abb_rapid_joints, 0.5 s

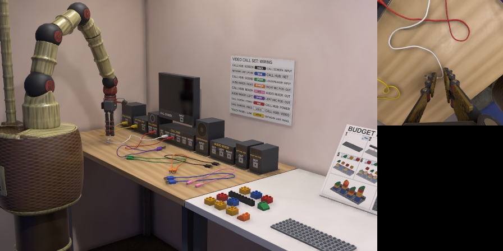R joints -20 19 34 99 2 28 -113, 511 183 870, -1 2 -100, -75 -66 -1, 21. Torso joints 252. Base. Camera -859 -1937 1451, 66 72 -21, 74 -68 0
MoveAbsJ [-20.2,19.2,34.0,98.6,2.2,27.9,-113.3], vmax, fine, tool0;
g_MoveTo 20.5;
Set_torso [252.0];
Set_base [0.0,0.0,0.0];

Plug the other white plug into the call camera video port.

MoveAbsJ [-20.4,19.1,35.0,99.1,2.4,26.7,-129.7], vmax, fine, tool0;
g_MoveTo 20.3;
Set_base [0.1,0.0,0.0];
